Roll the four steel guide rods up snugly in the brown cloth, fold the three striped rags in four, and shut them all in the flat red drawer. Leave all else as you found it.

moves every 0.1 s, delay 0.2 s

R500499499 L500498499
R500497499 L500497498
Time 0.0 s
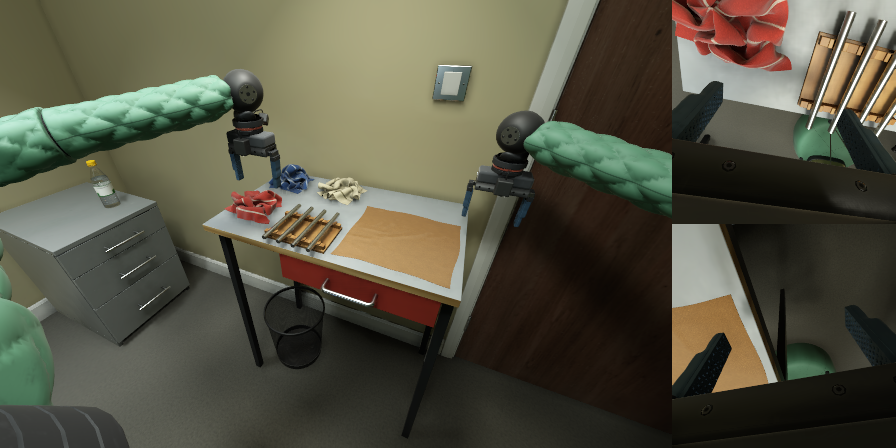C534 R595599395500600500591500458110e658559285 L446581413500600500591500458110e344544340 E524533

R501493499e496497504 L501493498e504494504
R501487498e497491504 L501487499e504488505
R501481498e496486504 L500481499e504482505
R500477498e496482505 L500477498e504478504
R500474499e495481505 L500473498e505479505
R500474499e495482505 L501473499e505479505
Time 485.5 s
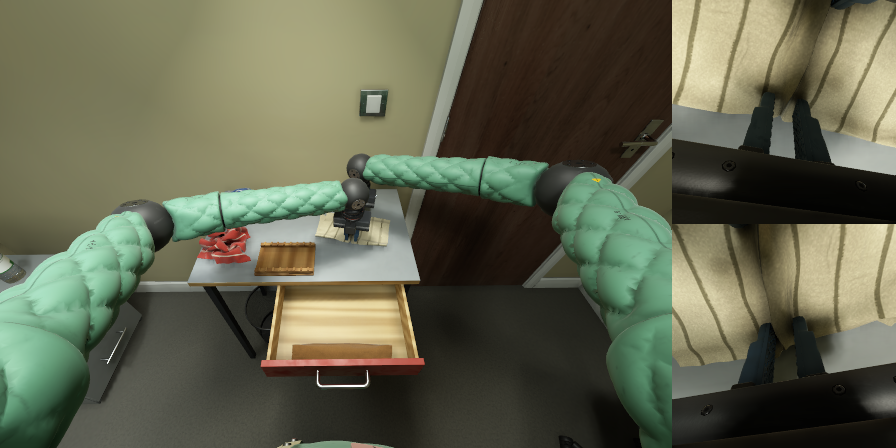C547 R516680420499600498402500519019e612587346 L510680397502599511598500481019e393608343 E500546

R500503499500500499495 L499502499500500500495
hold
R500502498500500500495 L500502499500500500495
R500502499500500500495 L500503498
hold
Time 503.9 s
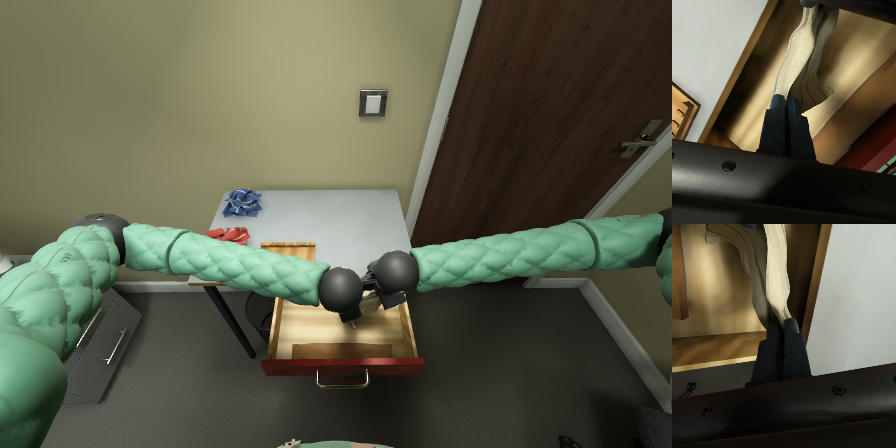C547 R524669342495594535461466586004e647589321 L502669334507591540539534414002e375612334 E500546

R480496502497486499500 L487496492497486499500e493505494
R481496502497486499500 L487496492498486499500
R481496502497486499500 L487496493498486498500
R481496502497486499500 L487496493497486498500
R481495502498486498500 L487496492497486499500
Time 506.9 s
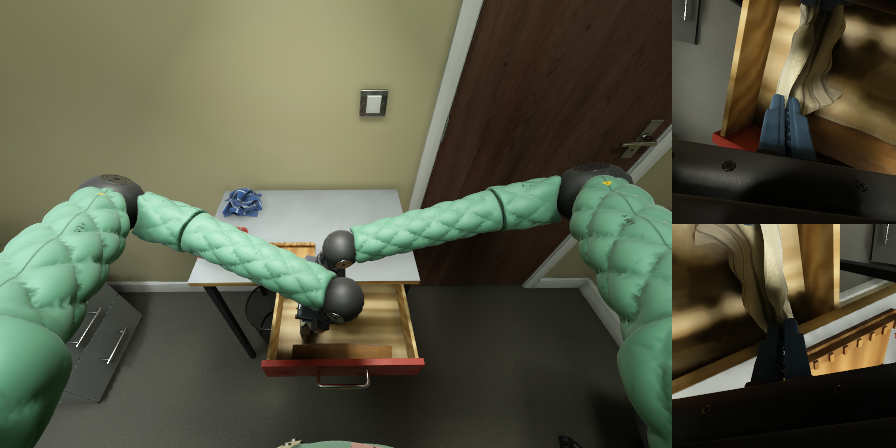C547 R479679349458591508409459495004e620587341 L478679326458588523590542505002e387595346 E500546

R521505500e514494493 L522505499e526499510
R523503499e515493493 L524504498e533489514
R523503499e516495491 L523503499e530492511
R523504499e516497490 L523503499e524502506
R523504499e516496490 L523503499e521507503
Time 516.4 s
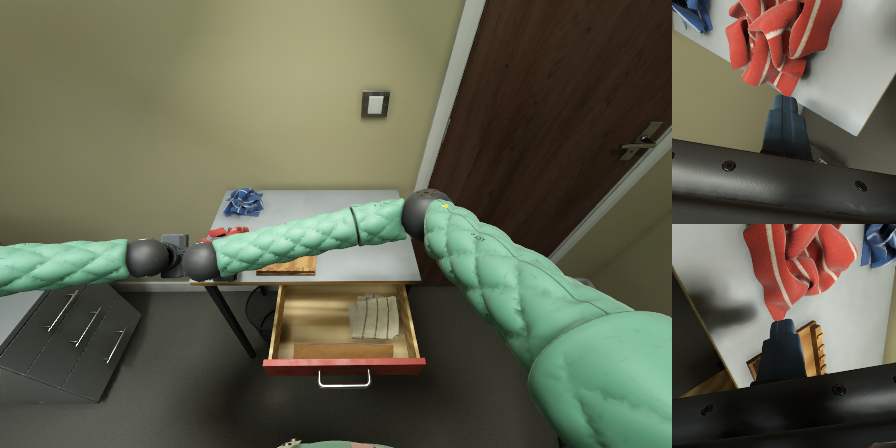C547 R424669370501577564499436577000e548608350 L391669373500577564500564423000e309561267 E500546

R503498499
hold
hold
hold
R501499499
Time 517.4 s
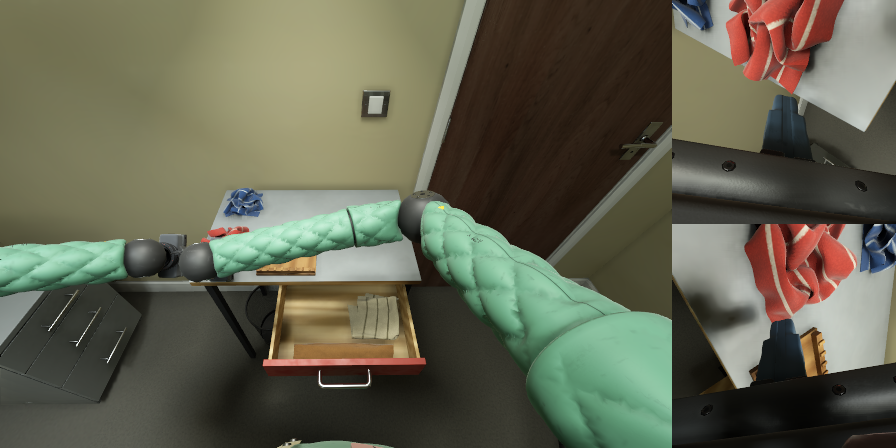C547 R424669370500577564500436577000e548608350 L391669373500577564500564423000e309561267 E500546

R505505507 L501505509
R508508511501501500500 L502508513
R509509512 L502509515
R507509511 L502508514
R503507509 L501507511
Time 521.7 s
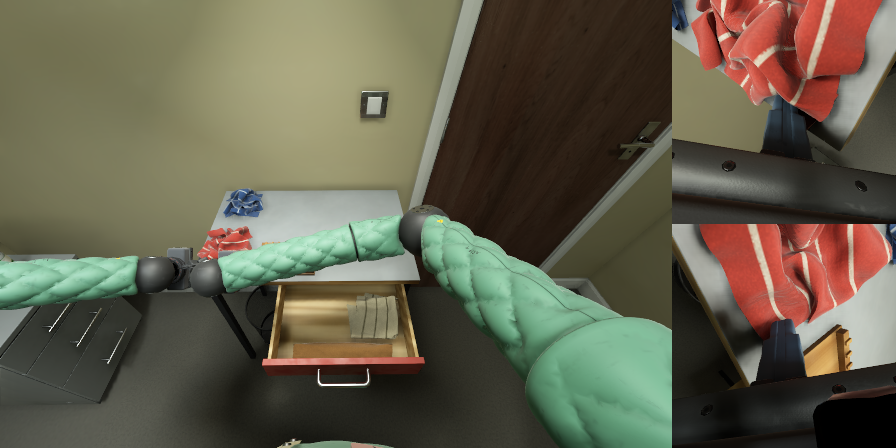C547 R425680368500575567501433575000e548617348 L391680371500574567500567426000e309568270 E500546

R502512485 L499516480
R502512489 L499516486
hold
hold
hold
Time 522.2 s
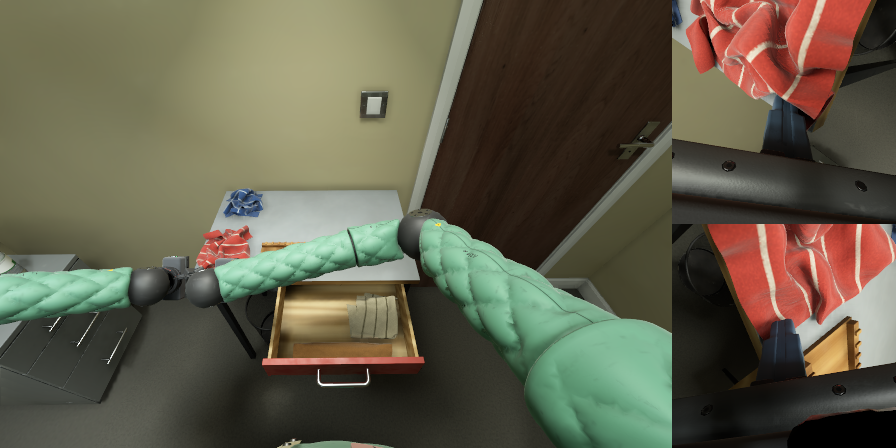C546 R425680363500574567501433574000e547618347 L390680366500574568500568426000e307568267 E500546

R502506498 L499510493
R502501498 L499505493
R502496501 L500501496
R502493503 L500497498
R502492503 L501496499
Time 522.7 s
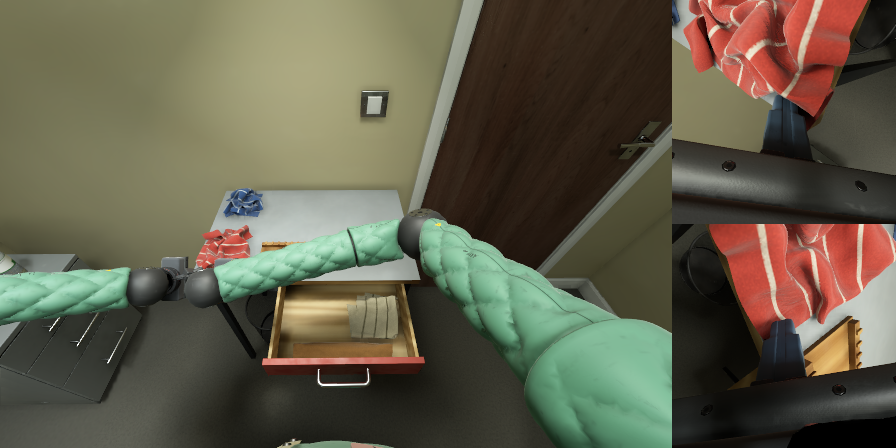C547 R425679362500575566501434575000e548618347 L391679364500575566500566425000e307567265 E500546

hold
hold
hold
hold
hold
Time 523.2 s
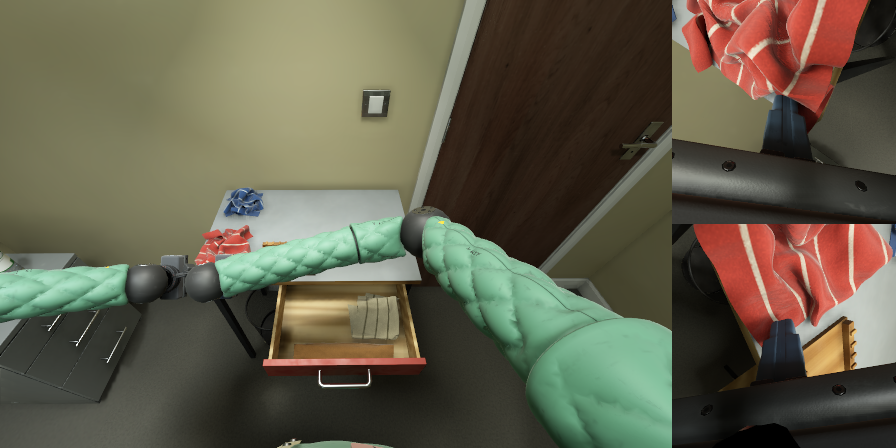C547 R426677363500576565501435576000e550617347 L391679363500576564500564424000e308566264 E500546

R501500499
R501500499 L501500499
R501500499 L501500499
hold
hold
hold
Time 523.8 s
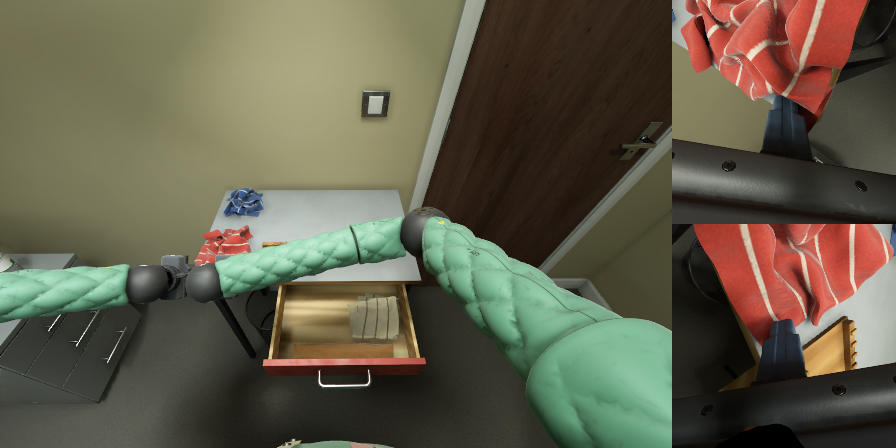C547 R426678363500576565501435576000e550617346 L391679363500577564500564423000e308567264 E500546

R502500506 L500498501
R503501511 L500498503
R503501509 L501499502
R502502503 L501500500
R501502499500500499500 L501501499
R500502497 L501501498
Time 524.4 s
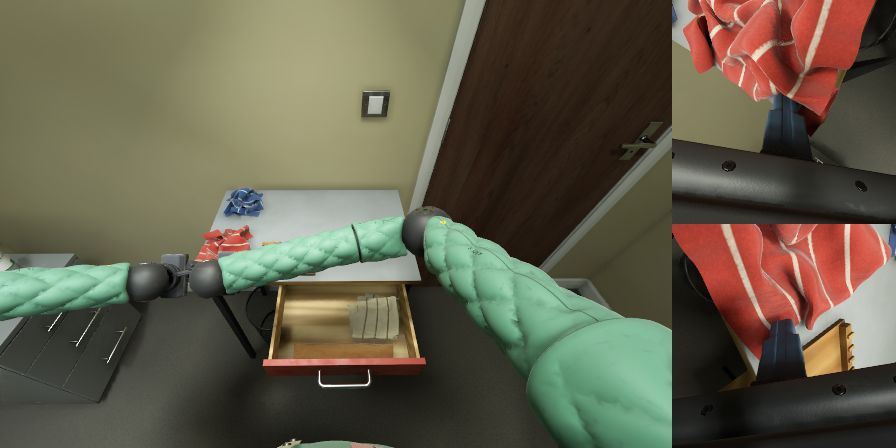C547 R427679366500576565501435576000e551617347 L391679364500577564500564423000e308567265 E500546

R500500495e495500500 L501500496
R501500492e497500500 L501499494
R501500490 L501499493
R501500490 L501499493
R501500490 L501499493
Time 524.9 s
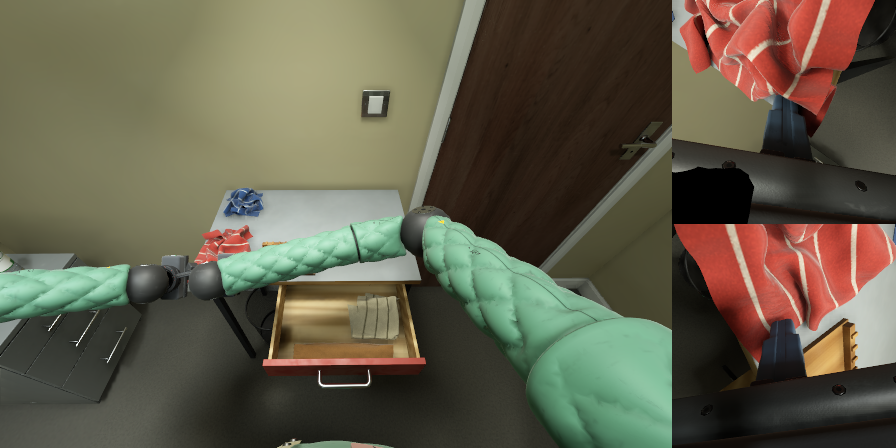C547 R427679364501576565500435576000e550617347 L391679363500576564500564424000e308567264 E500546

R501500490 L501499493
R501500490 L502499492
R501500490 L502499493
L501499495
R501500497
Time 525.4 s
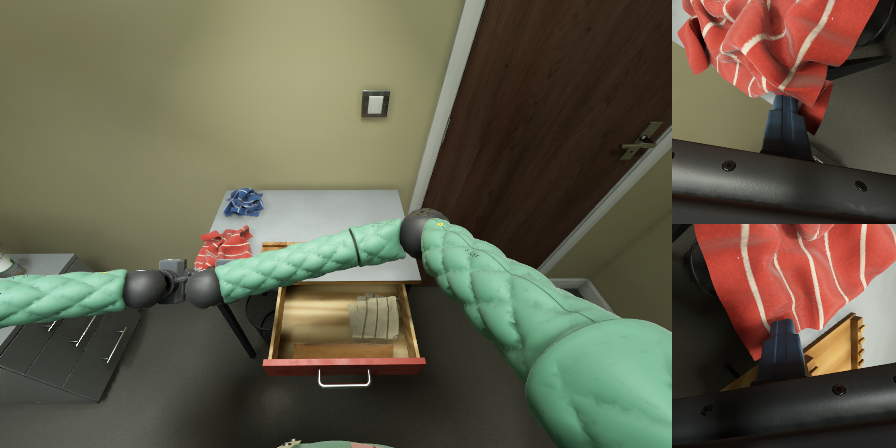C547 R427679360501576565500435576000e549618346 L391679359500576564500564424000e307567262 E500546

hold
hold
hold
hold
hold
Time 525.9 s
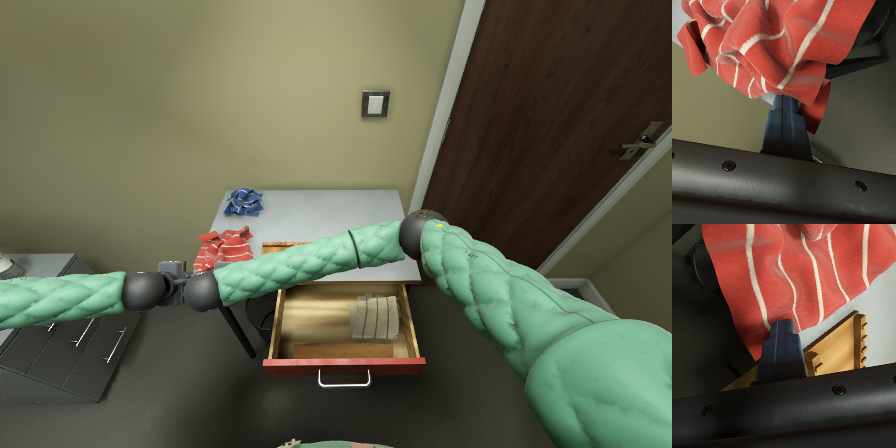C547 R427679359501576565500435576000e549618346 L391679359500576564500564424000e307567261 E500546

hold
hold
hold
hold
R503494498502500501500 L500494498503500500500
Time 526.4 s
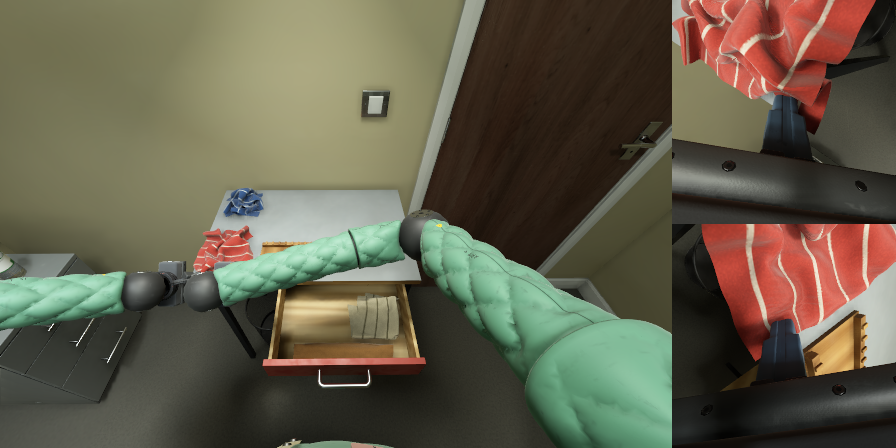C547 R427679359501576565500435576000e549618346 L391679359500576564500564424000e307567261 E500546

R504489495506500501510 L499489495506500500510
R503489490510500500509 L499489489511500500509
R501492484513500500514 L500491484514500500514
R501493482515500500500e483497500 L500493482515501501500
R501494482516500500517 L501494483515501500517
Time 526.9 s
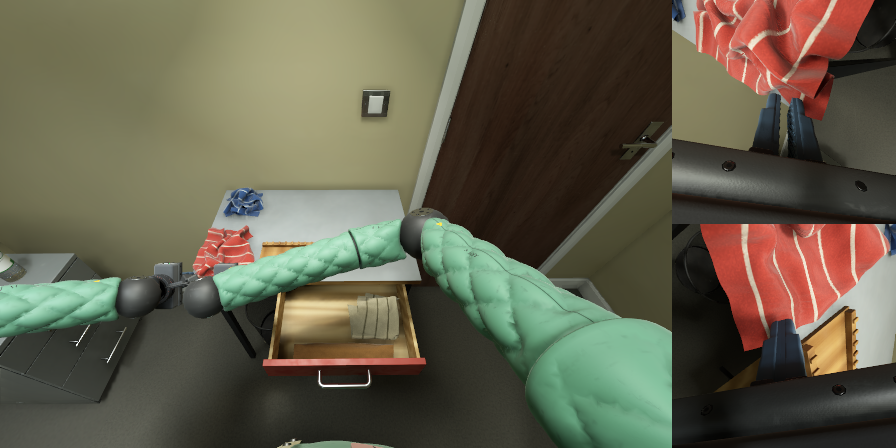C547 R427676356500569572500428569008e547617346 L391676356500569573500573431008e306567254 E500546

R501498486515500500500 L502499486515500500500
R501503490514500500511 L501503489515500500511e503509507
R501506490514500500500 L501505490515500500500
R501506491514500500504 L502506491514500500504
R501508495515500500500 L501509494515500500500
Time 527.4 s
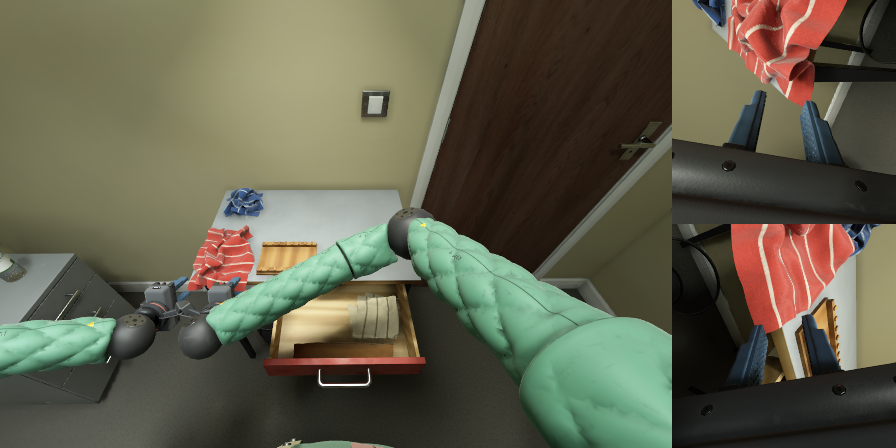C547 R428676349500547588500412547036e539617345 L391676349501546589500589454036e306571253 E500546

R500508499515500500500 L500509499515500500500
R501506500510500500500e486501497 L502506501510500500500
hold
hold
hold
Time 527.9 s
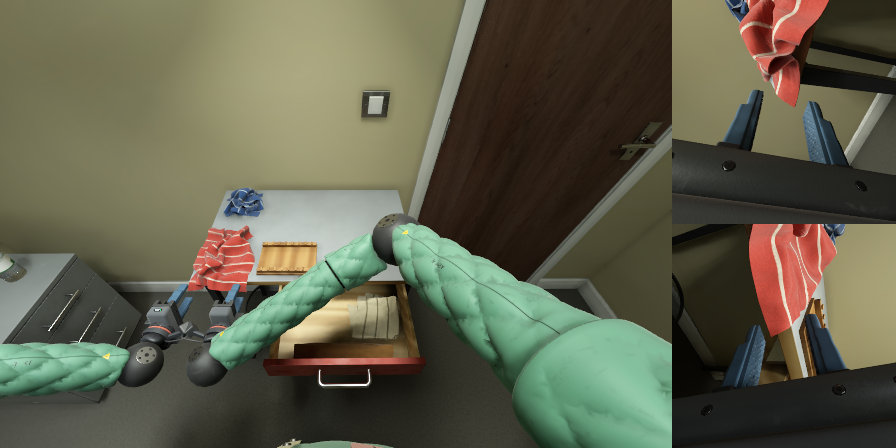C547 R428680347500526597500403526040e533618344 L391680348501526597500597474040e309578259 E500546

hold
hold
L500498499
hold
hold
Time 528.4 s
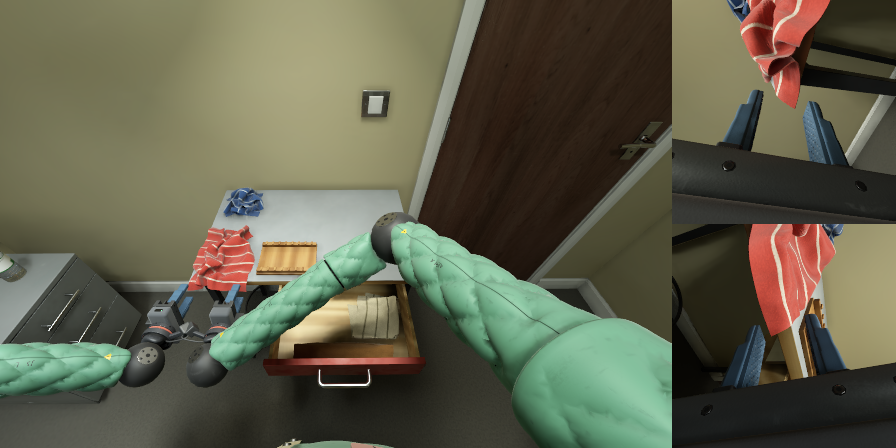C547 R428680347500526597500403526040e533618344 L391680348501526597500597474040e308578259 E500546

hold
R502500500503500500507e498506496 L501500499502500500507
R502502500505500500514e499511493 L501502500505500500514
R502504500506500500500e500514492 L502504500506500500500
R502503501506500500500e500514492 L502503501506500500500
R502501505504500500500e502511494 L502501505504500500500
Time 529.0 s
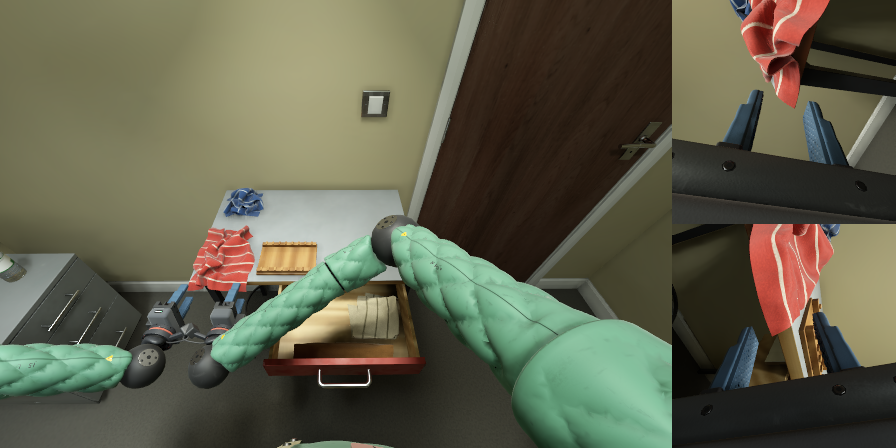C547 R428681348500522598500402522054e534622342 L391681348501521598500598479054e309580261 E500546

R501500509503500500500e504509495 L501499509503500500500
R501499511e505508496 L501498511
R501498511502500500500e505508496 L501498511501500501500
R501498511e505508496 L501498511502500500500
R501498511501500500492e505507497 L501498511502500500492
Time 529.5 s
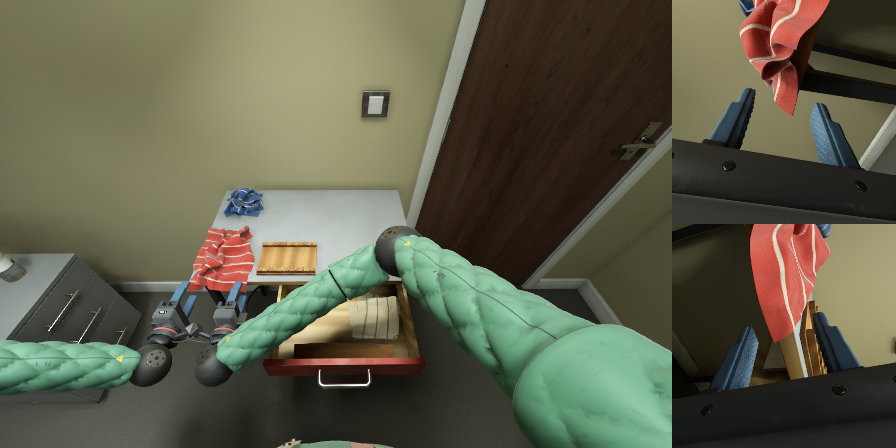C547 R428682352500516599500401516054e537626340 L391682352501516599500599484054e311583264 E500546

R501498507501500500500e502504498 L501498507
R501497504501500500482 L501497504500500500482
hold
R500497499500500500490 L500497499500500500490
R500496498 L501496498
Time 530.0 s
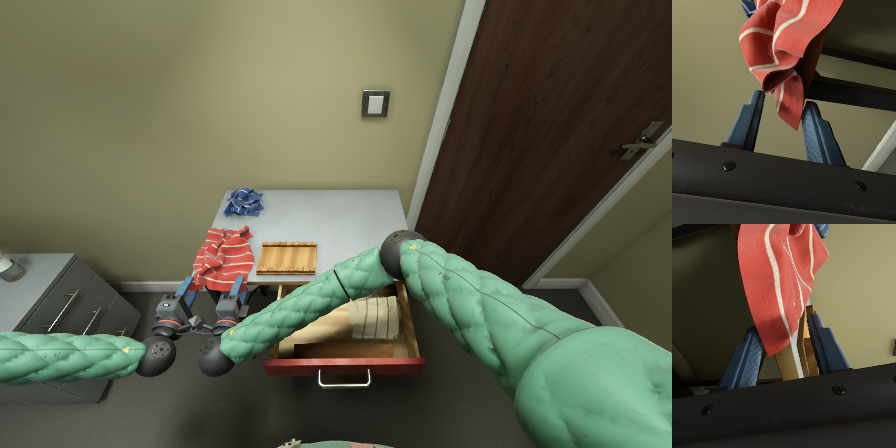C547 R428682356501514599500401514036e539627339 L391682356501514599500599486036e311583266 E500546

R501496498500500501492 L501496498500500500492
R501497498 L501497498
R501498497500500500492 L501498497500500501492
R501498497 L501498497
hold
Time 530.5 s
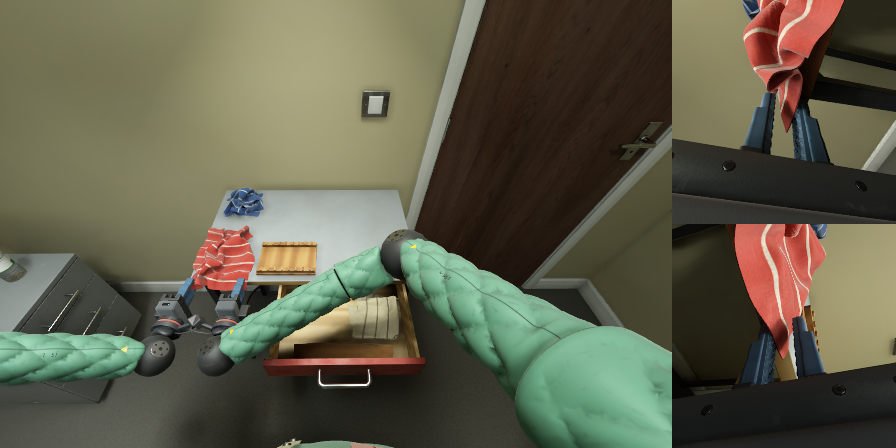C547 R428681356501514599500401514010e539627339 L391681356501514599500599486010e311583265 E500546

R501498498 L501498498
hold
hold
R500498499501500500503 L501498499500500500503
R500498499501500500503
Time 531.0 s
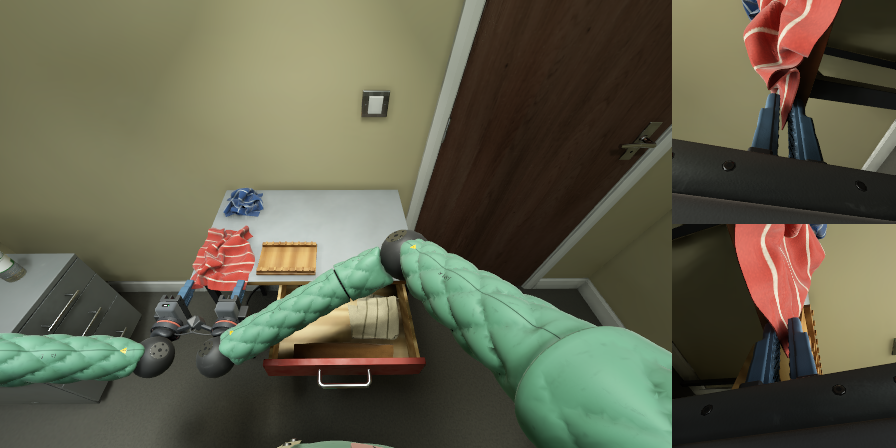C547 R428681355501514599500401514010e539628339 L391681355501514599499599486010e311583265 E500546

R501499499500500500503
R501499499500500500495 L501498499501500500496
hold
R501498499500500500497 L501498499500500500500
hold
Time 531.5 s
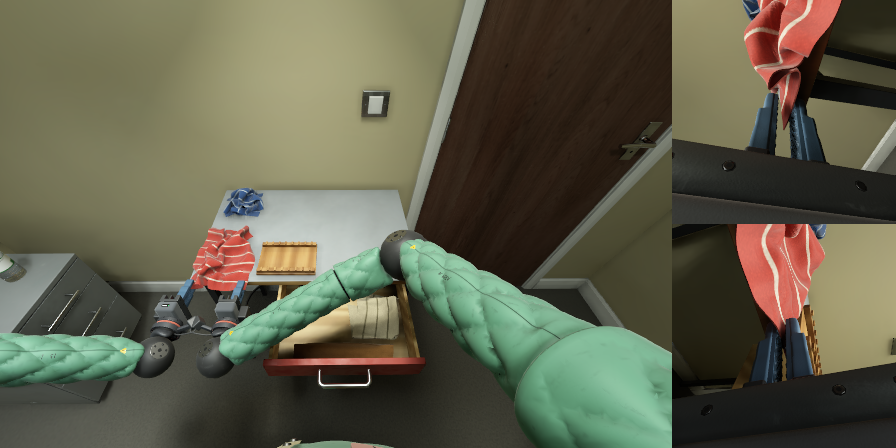C547 R428681355501514599500401514006e539628339 L391681355501514599500599486013e311583265 E500546

R501498499500500500506
L501499499500500500495
hold
R501499499500500501495
hold
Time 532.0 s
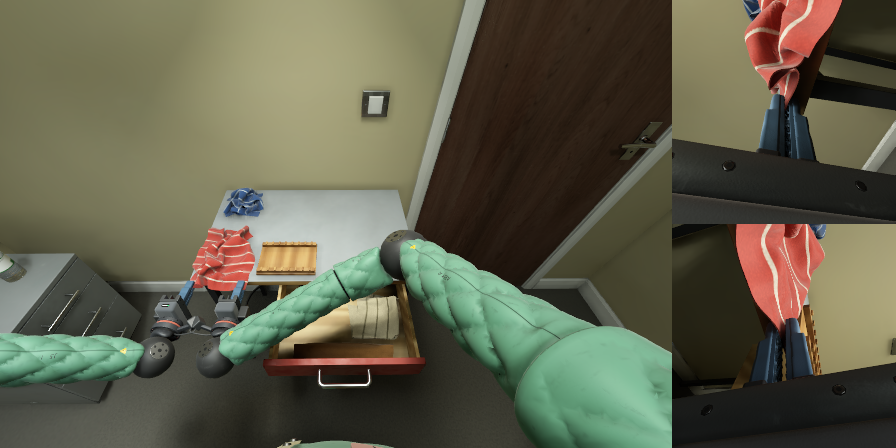C547 R428681355501514599500401514006e539628339 L391681355501514599500599486002e311583265 E500546

hold
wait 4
R501498499
R501497499
hold
hold
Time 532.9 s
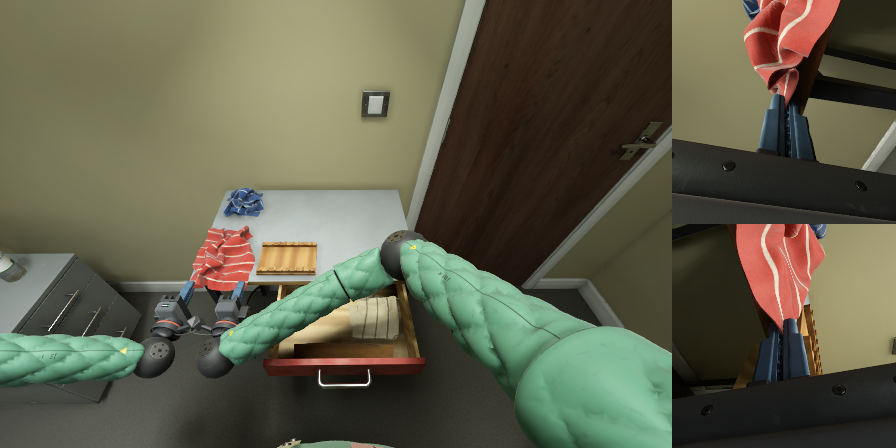C547 R428681355501514599500401514002e539628339 L391681355501514599500599486002e311583265 E500546

hold
R501493499498500500500 L501492499498500500500
R501487499496499500500 L501487499497500500500
R501485499496499500500 L501485499496500500500
R502484500495500499500 L500483500495500500500e495486492
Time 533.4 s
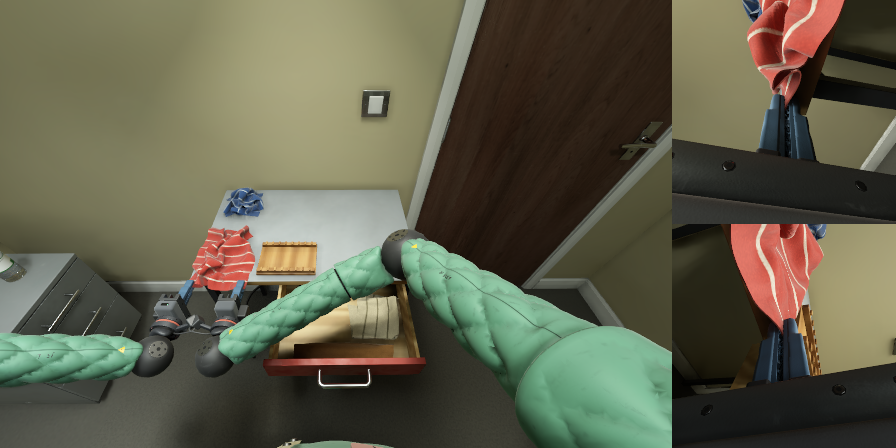C547 R428678355500517599500401517002e541627340 L391678355501516599500599484002e310581263 E500546

R503473504493500500500e507487509 L498472504492500500500e492478485
R505461508490500500500e512481513 L496461508490500500500
R506455509489500500500e515481513 L495455508489500500500
R507455509489500500500e515483511 L495454508488500500500
R508457509489500500500e514483510 L494457509489500500500
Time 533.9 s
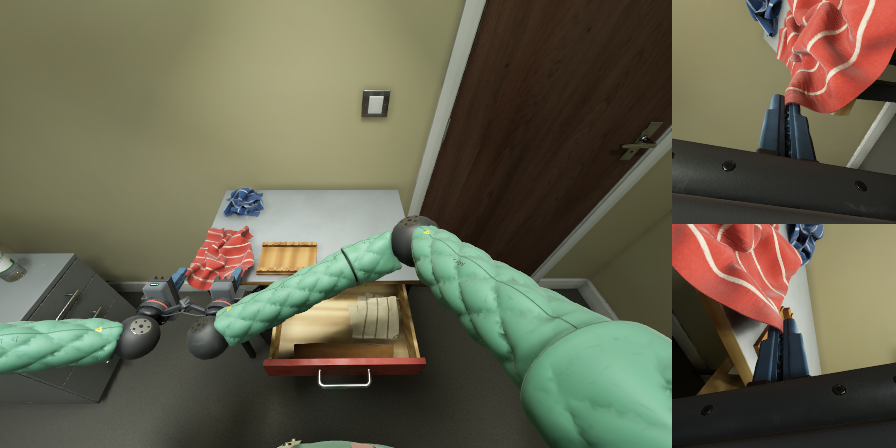C547 R430662358500532595500405532002e547619345 L389662358500531595500595469002e305569251 E500546

R509459511489500500500e513484509 L494458511490500500500
R509461511490500500500e512485508 L494461511490500500500
R509460511491500500500e511485507 L494460511490500500500
R509459511491500500500e509486506 L493459511490500500500
R509460511490501500500e508487506 L495459511490500500500
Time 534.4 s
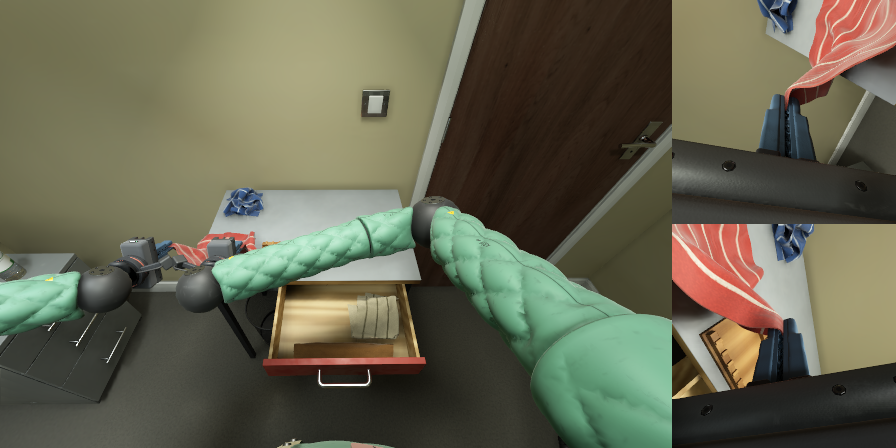C547 R434641364500550587499413550002e555610350 L386641364500549587500587451002e303560238 E500546

R512463511490501500500e510487506 L500462510491500500500
R514466510492500500500 L505467510492500500500
R515467511493500500500 L506468511492500500500
R515468511493500500500 L506468511492500500500
R514468511492500500500 L507468510492500500500
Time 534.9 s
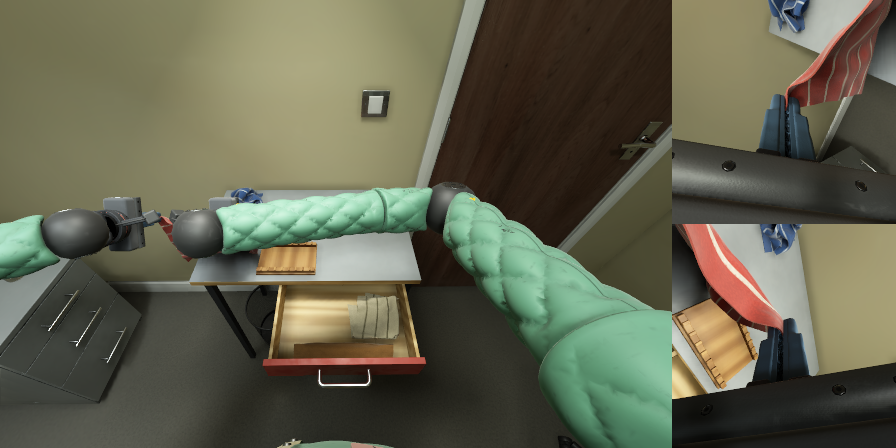C547 R440622370500563577500423563002e562603353 L385622370500563578500578437002e303557237 E500546

R516468510492500500500 L509469509492500500500
R525477508493501500500 L520477508493500500500
R535487506495501500500e532483503 L532486506494500501500
R540491505495500500500e541467506 L539490505495499501500
R542490505495500500500e544458506 L541490505495500500500
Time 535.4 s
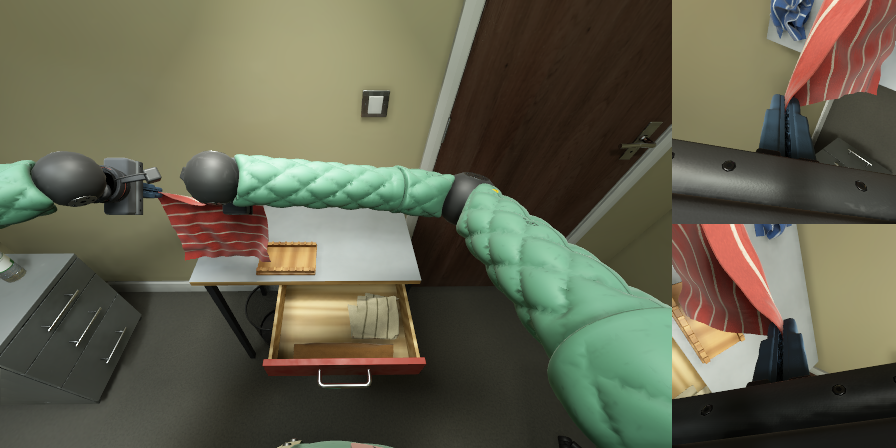C547 R452610375500573569500431573002e574597355 L394610375500573568500568427002e305555250 E500546

R540490504494500500500e540473500 L540491505494500500500e512493547
R539491503494500500500e538489494 L539491504494500500500e515491547
R542494502495500500500 L542494501495500500500e515493548
R546497499496500500500 L545497499497500500500e519495549
R548498498497500500500 L548499497497500500500e521496550
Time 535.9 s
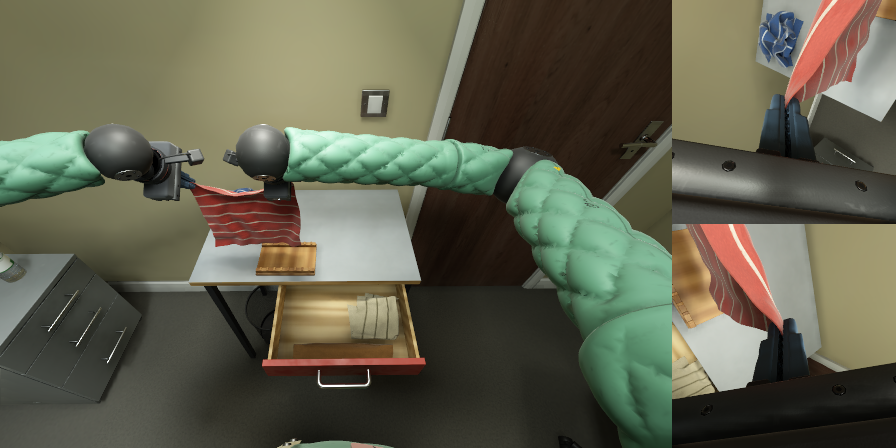C547 R473606377500579561500439579002e596585353 L414606377500579561500561421002e310552274 E500546

R548500498497500500500 L548499497497500500500e523497549
R547497499497501500500 L547498498497500500500e526497549
R547499498497501499500 L547499498497500500500e530497550
R546499497497500499500 L547499497497500500500e531497548
R547498497497500500500 L547498497497500500500e533497547
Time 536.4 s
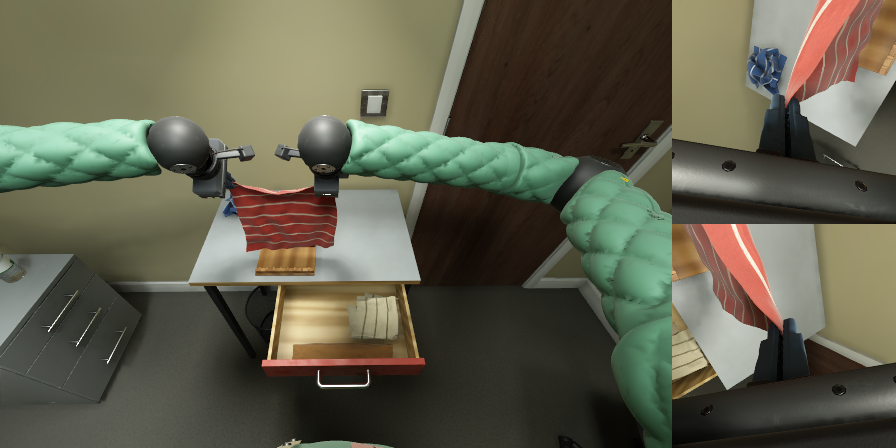C547 R497606377500582557500443582002e620584343 L439606377500582557500557418002e322549299 E500546

R547498498497500500500 L547498498497500500500e537497546
R546498498497500500500 L547499498497500500500
R544500496 L545500496
R541502494498500500500 L541501494499500500500
R540503492 L539502492498500500500
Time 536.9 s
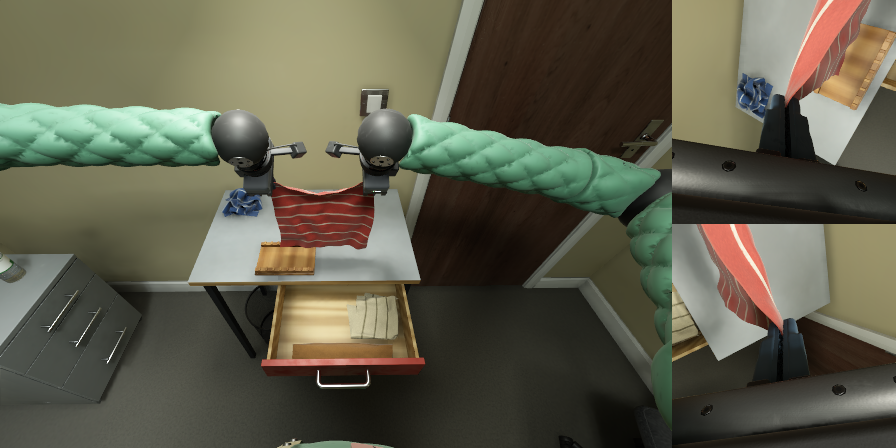C547 R521605376500585553500447585002e643581328 L463606376500585553500553415002e340546322 E500546

R539502493498500500500 L538503492e536501531
R537502493498500500500 L538503493498500500500e535501529
R536502494 L537503494e535502527
R527504494499500500500 L528503494
R517505495 L517504495
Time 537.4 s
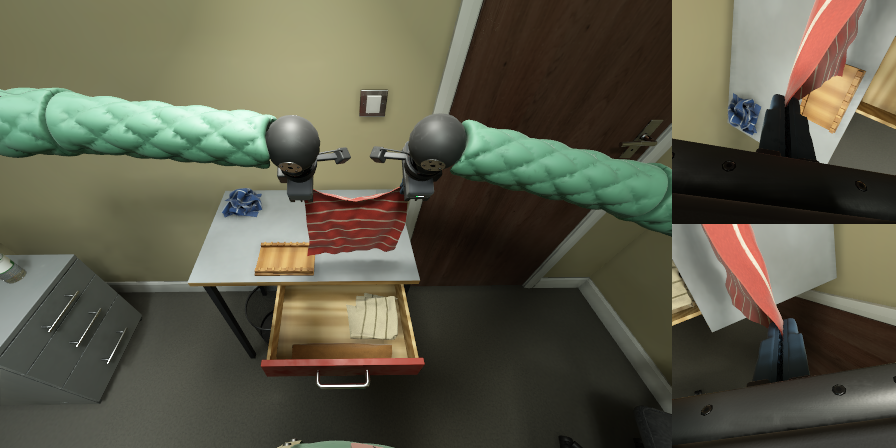C547 R541608373500586551500449586002e660579310 L483608372500586550500550414002e359547338 E500546

R510503496 L510504496
R508503496 L507505496
R505502497 L505503497
hold
hold
